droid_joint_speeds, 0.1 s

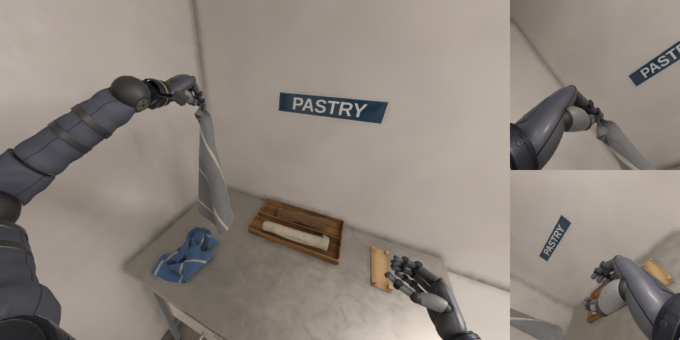R joints 2 44 -24 114 19 -4 112, 525 -144 1212, 35 94 0, 94 -35 1, 40, tips 15 20 124, 21 74 126, 4 74 125, -13 75 122, -27 77 109. L joints 92 80 -65 99 56 -42 35, 617 468 1519, 71 6 -70, -70 -5 -71, 0, tips 13 -50 123, 23 -49 125, 4 -49 125, -13 -47 122, -28 -49 109. Torso joints 929. Base. Head 26 32. Camera 123 39 1663, 77 37 -52, 44 -90 0

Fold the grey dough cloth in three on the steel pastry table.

[-0.09, 0.00, 0.07, 0.08, -0.02, -0.01, -0.01, 0.59, 0.000, 0.000, 0.000, 0.000, 0.000, 0.000, 0.000, 0.000, 0.000, 0.000, 0.000, 0.000, 0.000, 0.000, 0.000, 0.01, 0.07, 0.02, 0.08, 0.01, -0.02, 0.02, 1.00, 0.000, 0.000, 0.000, 0.000, 0.000, 0.000, 0.000, 0.000, 0.000, 0.000, 0.000, 0.000, 0.000, 0.000, 0.000, 0.000, 0.006, 0.000, 0.00, 0.00, 0.00]
